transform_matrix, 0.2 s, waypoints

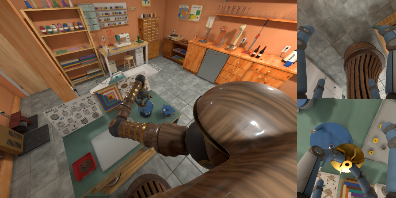R 680 -390 1041, -1 0 -100, 43 90 0, 22, tips 0 -19 167, 115 0 177, 1 23 167, -116 0 176. L 50 563 866, 0 0 -100, 97 23 0, 195, tips 0 110 179, 110 0 179, 0 -110 179, -110 0 179. Base. Head -36 46. Camera 99 -46 1791, 56 -41 -72, -59 -81 0
right matrix: -0.902 0.431 -0.010 0.680 0.431 0.902 0.004 -0.390 0.011 -0.001 -1.000 1.041; gripper: 0.022; thumb: 0.000 -0.019 0.167; index: 0.115 0.000 0.177; middle: 0.001 0.023 0.167; ring: -0.116 0.000 0.176
left matrix: -0.226 0.974 0.003 0.050 0.974 0.226 0.002 0.563 0.001 0.003 -1.000 0.866; gripper: 0.195; thumb: 0.000 0.110 0.179; index: 0.110 0.000 0.179; middle: 0.000 -0.110 0.179; ring: -0.110 0.000 0.179
base: 0.000 0.000 0.000
head: -0.629 0.800

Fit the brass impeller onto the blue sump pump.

right matrix: -0.894 0.449 -0.005 0.696 0.449 0.894 -0.002 -0.429 0.003 -0.004 -1.000 1.038; gripper: 0.008; thumb: 0.001 0.006 0.145; middle: -0.004 -0.013 0.134
left matrix: -0.220 0.976 -0.003 0.050 0.976 0.220 -0.002 0.563 -0.001 -0.004 -1.000 0.866
